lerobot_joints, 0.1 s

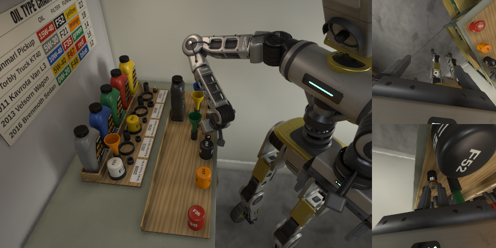R joints 73 57 -121 131 -128 95 3, 234 -311 60, -7 -49 -87, 99 -14 0, 17. L joints 107 59 -82 124 -69 104 -112, 333 216 354, 0 0 -100, 0 -100 0, 110. Torso joints 481. Base. Camera 690 278 812, -36 -62 -69, -86 50 0
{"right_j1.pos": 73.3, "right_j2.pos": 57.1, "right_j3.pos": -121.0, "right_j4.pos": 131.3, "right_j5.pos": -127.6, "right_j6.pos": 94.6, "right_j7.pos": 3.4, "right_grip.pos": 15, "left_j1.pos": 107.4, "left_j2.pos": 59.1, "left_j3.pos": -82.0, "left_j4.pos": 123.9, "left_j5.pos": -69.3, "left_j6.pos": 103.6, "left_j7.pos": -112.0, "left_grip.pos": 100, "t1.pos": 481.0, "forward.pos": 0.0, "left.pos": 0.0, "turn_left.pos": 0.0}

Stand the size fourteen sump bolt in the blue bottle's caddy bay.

{"right_j1.pos": 76.6, "right_j2.pos": 57.6, "right_j3.pos": -118.4, "right_j4.pos": 133.3, "right_j5.pos": -123.1, "right_j6.pos": 97.7, "right_j7.pos": 2.3, "right_grip.pos": 0, "left_j1.pos": 107.4, "left_j2.pos": 59.1, "left_j3.pos": -82.0, "left_j4.pos": 123.9, "left_j5.pos": -69.4, "left_j6.pos": 103.6, "left_j7.pos": -112.0, "left_grip.pos": 100, "t1.pos": 481.1, "forward.pos": 0.0, "left.pos": 0.0, "turn_left.pos": 0.0}
